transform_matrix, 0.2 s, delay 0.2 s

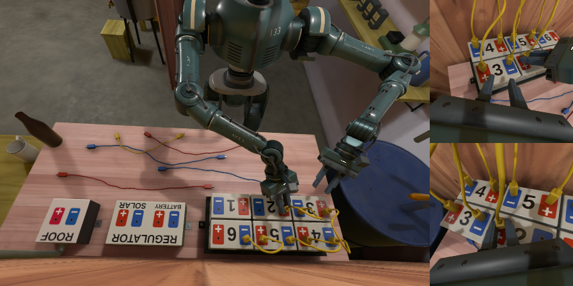R 632 114 187, 61 35 -71, 50 -86 0, 17. L 570 233 231, 63 -36 -69, -50 -87 0, 31. Base. Camera 767 -153 836, -49 4 -87, -2 100 6
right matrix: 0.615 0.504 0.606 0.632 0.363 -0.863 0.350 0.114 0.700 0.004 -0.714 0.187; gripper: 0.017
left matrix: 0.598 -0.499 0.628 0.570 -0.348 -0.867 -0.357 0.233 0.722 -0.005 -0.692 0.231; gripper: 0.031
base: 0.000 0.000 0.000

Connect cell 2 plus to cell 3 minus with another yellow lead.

right matrix: 0.645 0.503 0.575 0.634 0.377 -0.864 0.332 0.114 0.664 0.002 -0.748 0.186; gripper: 0.000
left matrix: 0.601 -0.499 0.624 0.574 -0.347 -0.867 -0.358 0.234 0.720 -0.001 -0.694 0.228
